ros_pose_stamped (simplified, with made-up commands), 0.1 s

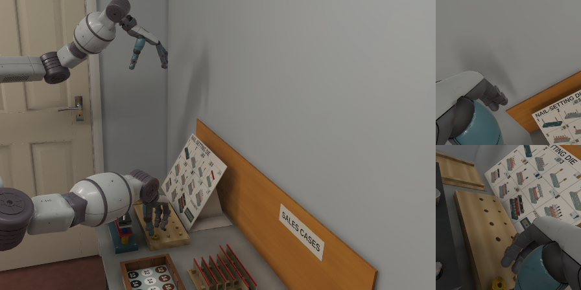R 676 -319 78, 0 0 -100, 77 64 0, 36, tips 22 30 153, 33 86 155, 9 87 154. L 800 131 587, 0 0 -100, -100 0 0, 119, tips 22 14 152, 30 -130 154, 6 -130 154. Base. Camera 236 -1608 888, 44 83 -34, 89 -45 5
right_pose: {position: {x: 0.6764, y: -0.3189, z: 0.0783}, orientation: {x: -0.426, y: -0.905, z: 0.001, w: 0.000}}
right_gripper: {position: 0.0359}
right_thumb: {thumb_x: 0.0216, thumb_y: 0.0300, thumb_z: 0.1532}
right_index: {index_x: 0.0335, index_y: 0.0861, index_z: 0.1546}
right_middle: {middle_x: 0.0092, middle_y: 0.0866, middle_z: 0.1544}
left_pose: {position: {x: 0.8002, y: 0.1312, z: 0.5872}, orientation: {x: -0.707, y: 0.708, z: -0.001, w: 0.000}}
left_gripper: {position: 0.1190}
left_thumb: {thumb_x: 0.0216, thumb_y: 0.0136, thumb_z: 0.1519}
left_index: {index_x: 0.0299, index_y: -0.1296, index_z: 0.1536}
left_middle: {middle_x: 0.0058, middle_y: -0.1301, middle_z: 0.1545}
base: {forward: 0.0000, left: 0.0000, turn_left: 0.000}

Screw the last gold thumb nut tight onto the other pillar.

right_pose: {position: {x: 0.6755, y: -0.3193, z: 0.0673}, orientation: {x: -0.422, y: -0.906, z: 0.001, w: 0.000}}
right_gripper: {position: 0.0358}
right_thumb: {thumb_x: 0.0217, thumb_y: 0.0297, thumb_z: 0.1532}
right_index: {index_x: 0.0334, index_y: 0.0859, index_z: 0.1551}
right_middle: {middle_x: 0.0092, middle_y: 0.0861, middle_z: 0.1545}
left_pose: {position: {x: 0.8003, y: 0.1312, z: 0.5871}, orientation: {x: -0.707, y: 0.708, z: -0.001, w: 0.000}}
base: {forward: 0.0001, left: -0.0002, turn_left: 0.000}
